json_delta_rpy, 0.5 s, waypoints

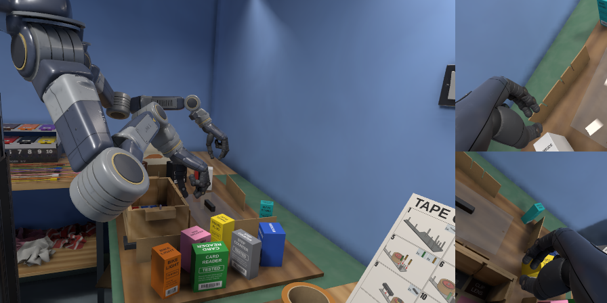R 403 -127 157, 2 -1 -100, 100 -3 2, 16, tips 15 31 124, 24 62 126, 6 62 126, -10 40 66, -21 39 59. L 610 239 166, 0 0 -100, -88 48 0, 15, tips 15 -32 124, 24 -62 126, 7 -62 125, -10 -40 66, -21 -39 60. Base. Camera 172 -905 462, 38 90 -22, 92 -38 8

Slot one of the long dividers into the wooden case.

{"right": {"position": {"x": 6.2, "y": 129.0, "z": -2.2}, "rotation": {"roll": 0.1, "pitch": -1.0, "yaw": 0.6}, "grip": 0.05, "thumb": {"thumb_x": 0.6, "thumb_y": 4.5, "thumb_z": -1.5}, "index": {"index_x": -0.5, "index_y": -4.3, "index_z": -1.4}, "middle": {"middle_x": 0.0, "middle_y": -3.4, "middle_z": -1.6}, "ring": {"ring_x": 0.0, "ring_y": 0.0, "ring_z": -2.5}, "little": {"little_x": -0.3, "little_y": 0.0, "little_z": -0.7}}, "left": {"position": {"x": -0.1, "y": 0.3, "z": -0.1}, "thumb": {"thumb_x": 0.1, "thumb_y": 0.2, "thumb_z": 0.0}, "index": {"index_x": 0.1, "index_y": -0.4, "index_z": -0.1}, "middle": {"middle_x": 0.0, "middle_y": -0.2, "middle_z": 0.1}, "ring": {"ring_x": 0.0, "ring_y": 0.0, "ring_z": 0.1}, "little": {"little_x": 0.4, "little_y": -0.2, "little_z": 0.2}}}
